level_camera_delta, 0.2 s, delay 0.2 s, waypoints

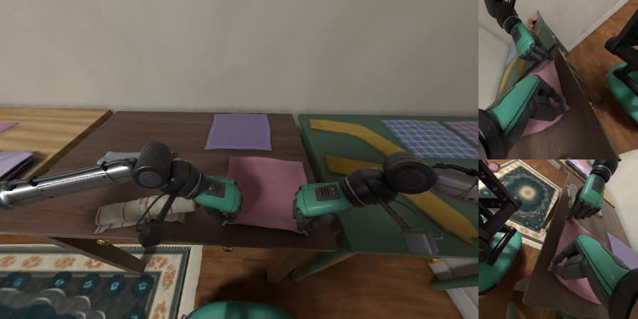R 151 390 149, 0 100 -8, -98 1 19, 0, tips 15 38 125, 16 53 126, 6 45 63, -10 43 56, -22 42 51. L -35 387 173, 1 100 6, -100 1 0, 0, tips 16 -37 125, 19 -53 126, 7 -45 63, -10 -43 56, -22 -42 51. Base. Head 3 32. Camera 1193, -1 72 69, 100 1 0

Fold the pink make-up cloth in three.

R502489493495498501500t501515495i502486495m500500500r500500500l501499501 L501490492492501500500t501485495i501515494m500500501r500500500l501501501 B500500500 E499500
